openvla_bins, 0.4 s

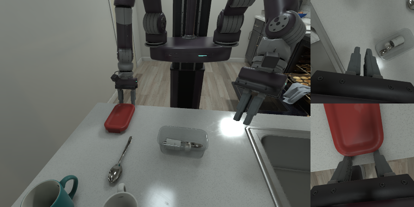R -136 -2 760, -1 96 28, -98 -6 18, 49. L 225 38 401, -33 93 18, -68 -36 63, 13. Camera 450, -5 -82 -58

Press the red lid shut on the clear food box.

140 109 83 128 75 93 121 128 128 128 128 128 128 36
